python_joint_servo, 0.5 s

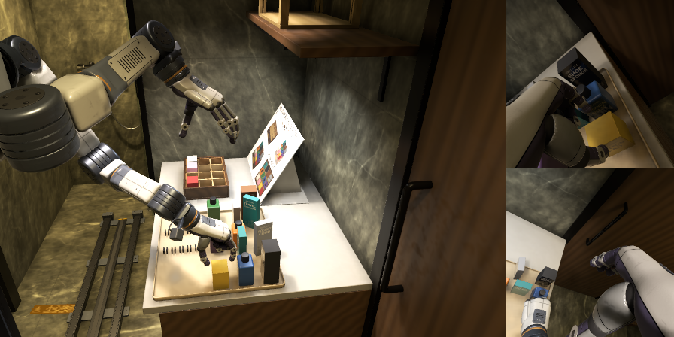R joints 92 4 -79 84 -126 93 -104, 587 91 447, 0 0 -100, 100 0 0, 96, tips 15 -12 123, 21 106 124, 4 106 125, -13 107 122, -28 104 102. L joints 25 8 -42 80 -13 -70 58, 605 79 88, 9 2 -100, -96 -25 -9, 33, tips 15 -13 124, 15 -80 126, 7 -44 74, -10 -40 66, -21 -39 60. Torso joints 906. Base. Camera 743 -685 772, -6 88 -47, 100 8 1
right.servo_j([1.598, 0.074, -1.381, 1.473, -2.199, 1.625, -1.821])
right.gripper.move(0.096)
right.move_thumb(0.015, -0.012, 0.123)
right.move_index(0.021, 0.106, 0.124)
right.move_middle(0.004, 0.106, 0.125)
right.move_ring(-0.013, 0.107, 0.122)
right.move_little(-0.028, 0.104, 0.102)
left.servo_j([0.442, 0.135, -0.726, 1.392, -0.225, -1.218, 1.020])
left.gripper.move(0.033)
left.move_thumb(0.015, -0.013, 0.124)
left.move_index(0.015, -0.080, 0.126)
left.move_middle(0.007, -0.044, 0.074)
left.move_ring(-0.010, -0.040, 0.066)
left.move_little(-0.021, -0.039, 0.060)
torso.move(0.906)
base.move(0.000, 0.000, 0.000)

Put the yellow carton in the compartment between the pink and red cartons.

left.servo_j([0.428, 0.122, -0.738, 1.323, -0.273, -1.147, 1.061])
left.move_ring(-0.010, -0.040, 0.065)
left.move_little(-0.021, -0.039, 0.059)
